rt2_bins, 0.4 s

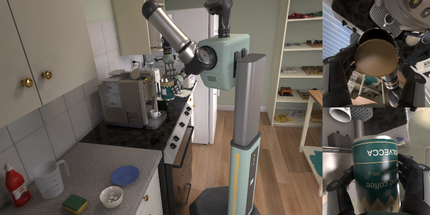R 439 70 261, 11 91 -41, -99 12 0, 92, tips 0 -56 145, 23 53 147, 0 54 146, -23 52 147. L 430 57 371, -1 1 -100, 83 -56 -1, 101, tips 0 61 145, 23 -53 147, 0 -58 147, -23 -55 147. Base. Camera -552 1174 790, 64 -65 -41, -74 -67 -9

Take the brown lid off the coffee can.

0 128 128 128 128 128 128 99 128 128 128 128 128 128 128 128 128 128 128 128 133 133 126 136 139 128 81 128 128 128 128 128 128 128 128 128 128 128 128 128 128 128
